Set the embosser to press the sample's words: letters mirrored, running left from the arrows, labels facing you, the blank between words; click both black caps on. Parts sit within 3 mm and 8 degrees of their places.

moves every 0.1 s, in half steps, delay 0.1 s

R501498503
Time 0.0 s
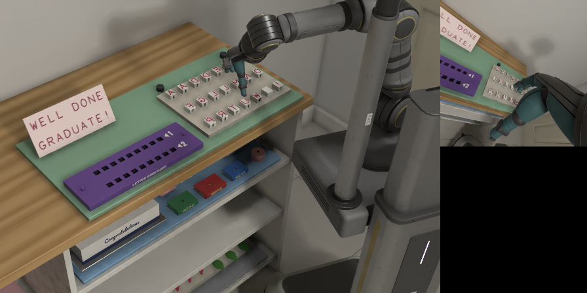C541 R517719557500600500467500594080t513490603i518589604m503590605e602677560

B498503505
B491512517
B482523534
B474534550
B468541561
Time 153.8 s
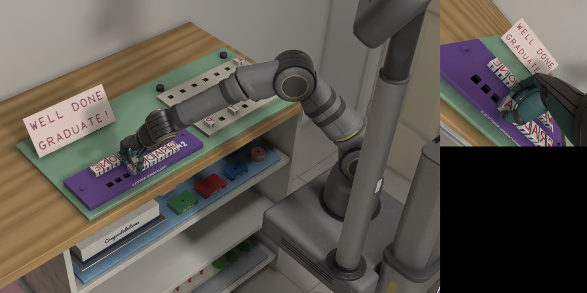C541 R455774542500600500432500573030t513517605i518560605m503561605e546692526

R530460543
R543474563
R557488582
R567496593
R573498600
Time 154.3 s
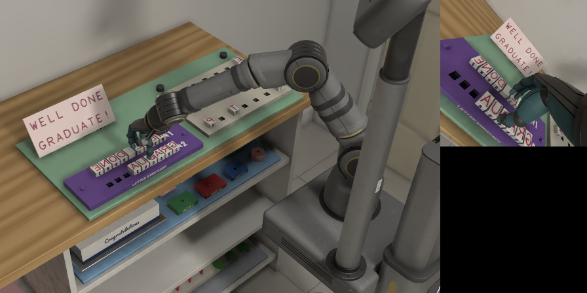C541 R462768553500600500432500573042t513511605i518567605m503567605e554687529

R579498602
R583498604
R587500603
R589500604
R594498602
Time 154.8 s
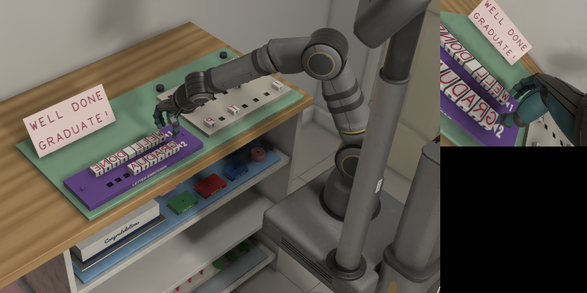C541 R478768573500600500432500573043t513511605i518567605m503567605e564682533

R599498600
R603500597
R606504594
R608510590
R610516585
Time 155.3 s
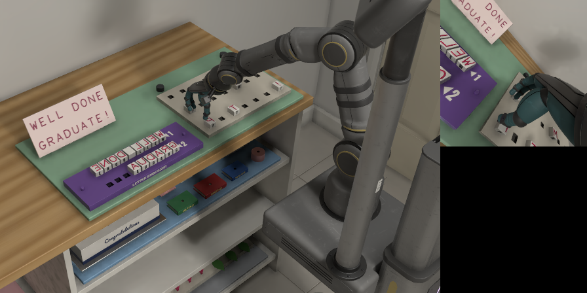C541 R499768593500600500432500573043t513511605i518567605m503567605e573680537

R608520578
R592520560
R570518544
R541512526
R521506513
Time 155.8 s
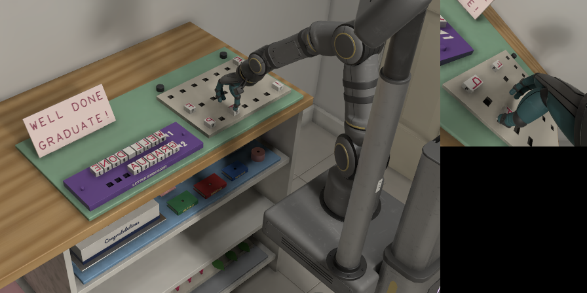C541 R517772605500600500432500573043t513511605i518567605m503567605e580680541

hold
hold
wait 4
R500500500
R498500499500498500500
hold
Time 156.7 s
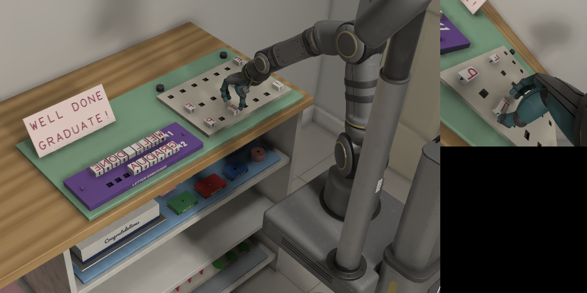C541 R519773606500600500432500573043t513511605i518567605m503567605e580680541

hold
R499500502500500500500
hold
hold
R502514501t500506500i500495500m500495500
R504526502
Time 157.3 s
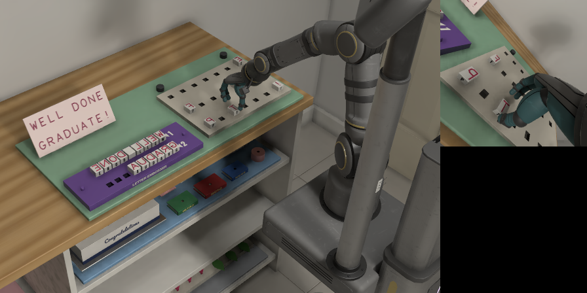C541 R518773606500600500431500573043t513511605i518567605m503567605e580680542

R504532502i500495500m500495500
R501530503t500505500i500495500m500495500
Rt500505500i500495500m500495500
R500510500i500495500m500495500
R502504501t500505500i500495500m500495500
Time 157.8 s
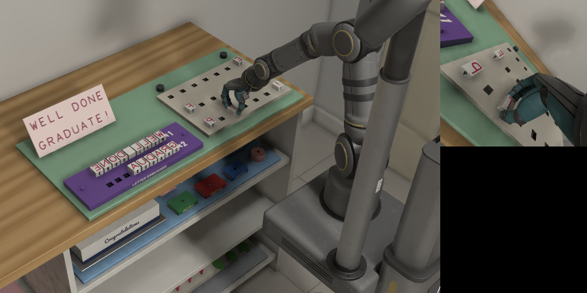C541 R519778606500600500432500573027t513519605i518559605m503559605e579681544

Rt500499500i500497500m500495500
Rt500504499m500499499
Rt501509498i499496499m500499499
Rt501510498
Rt500510498i499495499m500498500
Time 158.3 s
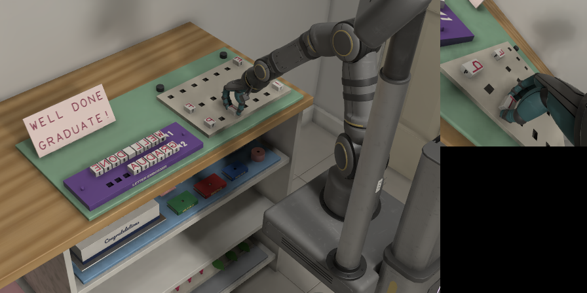C541 R519778606500600500432500573024t513520605i518557606m503557605e579681544

R499500502m500497499
hold
R499492502i500494498
R499478502
R494464498
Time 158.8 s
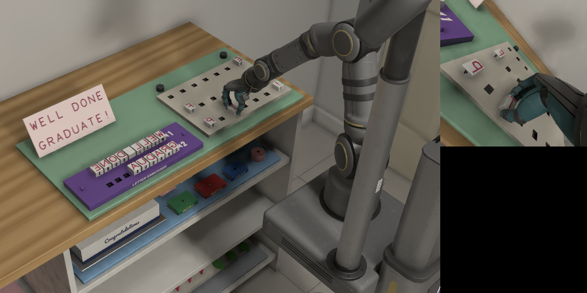C541 R519777606500600500431500573024t512520605i517557605m503557605e579681544

R484454491
R462452478
R432454461
R408462445
R391476429
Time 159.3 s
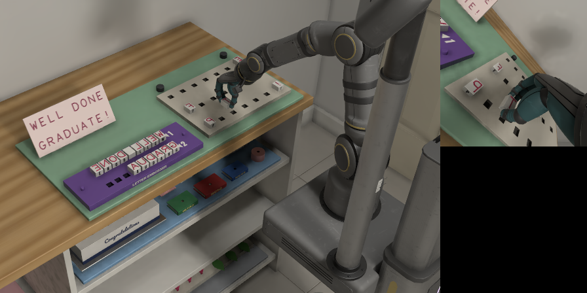C541 R510769601500600500431500573024t512520605i517557605m503557605e577679538

R386490416
R384498409
R387500403e450512490
R389498397
R395498393
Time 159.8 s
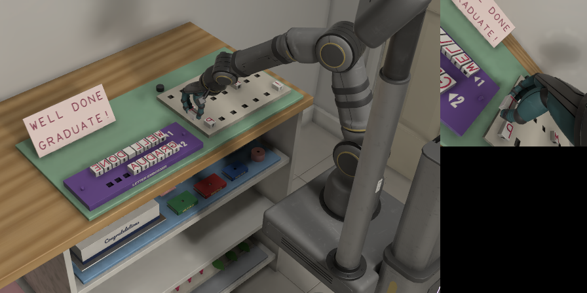C541 R487767583501600500431500573024t512520605i517557605m503557605e567681535

R400498391
R405500391
R408500393
R413500392
R417500392
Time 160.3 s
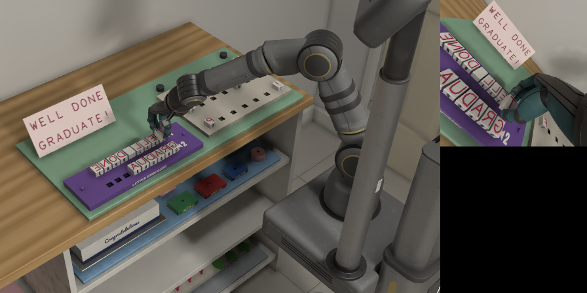C541 R467767561501600500432500573024t512520605i517557605m503557605e556686531

R423502394
R427508398
R437514411
R451516430
R469514455
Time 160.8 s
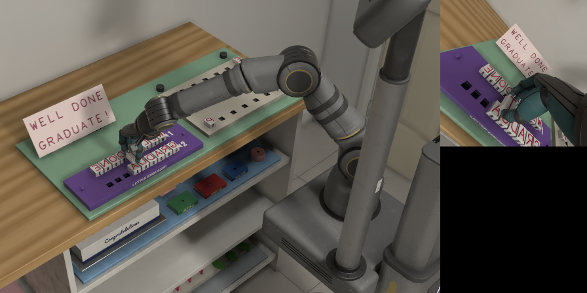C541 R453769541501600500432500573024t512520605i517557605m503557605e545693526

R486508477
hold
hold
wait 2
R500504500
R500508500
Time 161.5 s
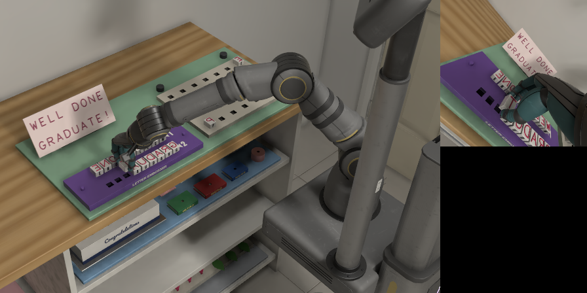C541 R451771538500600500432500573024t512520605i517557605m503557605e543694525

R500512500
R500514500
R502514501
R502514501
R502514501
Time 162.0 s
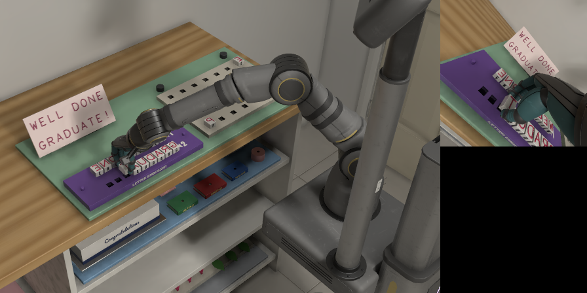C541 R450773538500600500432500573024t512520605i517557605m503557605e542695525

R501514503
R501514503
R501514503
R502514501
hold
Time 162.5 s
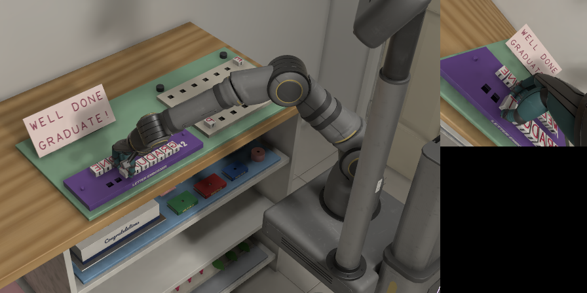C541 R450776538500600500432500573024t512520605i517557605m503557605e542696525

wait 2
Rt501508498i500495499
Rt501504500i500498500m500499500
R499498502t500499500i500501500m500501500
hold
R501496503t500498500i500502500m500502500
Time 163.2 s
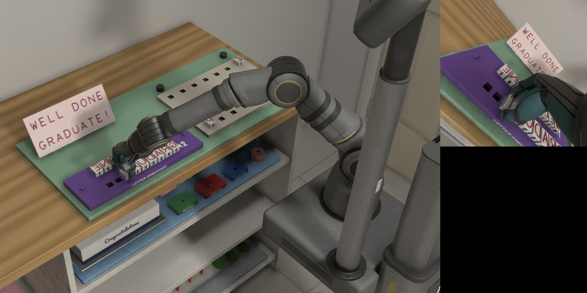C541 R450777538500600500432500573026t512519605i518558605m503558605e541696525

R501484503t500498500i500502500m500502500
R503468503t500497500i500503500m500504500
R504456512t500493500i500508500m500508500
R504452526
R509462551
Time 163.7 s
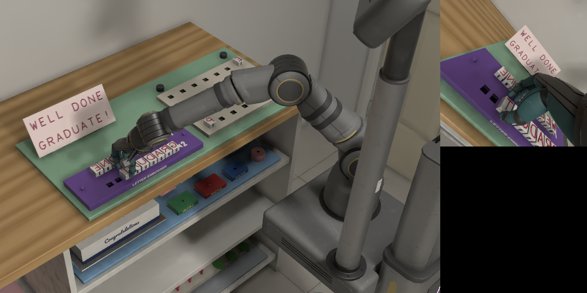C541 R451772539500600500432500573036t512514605i518563605m503564605e543694525

R512476574t501498500
R518488598
R522494613
R527498622
R531498628
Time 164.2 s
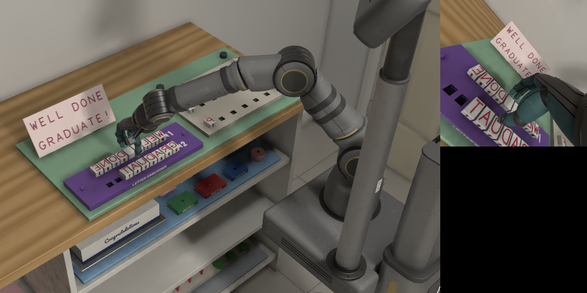C541 R453769555500600500431500573043t513511605i518567605m503567605e547693532

R537498630
R541498632
R546498634
R551498634
R555498633
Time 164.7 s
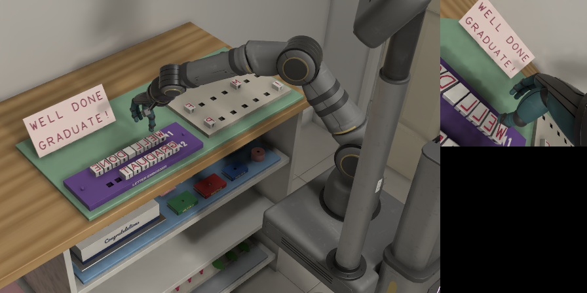C541 R461768581500600500431500573043t513511605i518567605m503567605e551692542

R560498631
R565498631e537510563
R569500631
R573500628
R574498624
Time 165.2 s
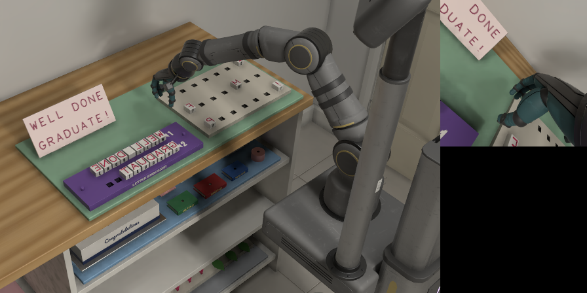C541 R474768607500600500431500573043t513511605i518567605m503567605e558695554

R578498619
R582498616
R583500613
R585500609
R585500603
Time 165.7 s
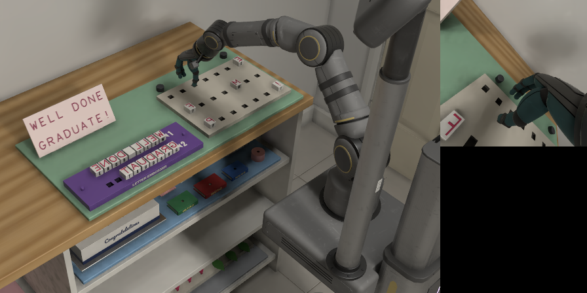C541 R489768631500600500431500573043t513511605i518567605m503567605e566699565

R584500600
R586498596
R583500591
R584504589
R581510586
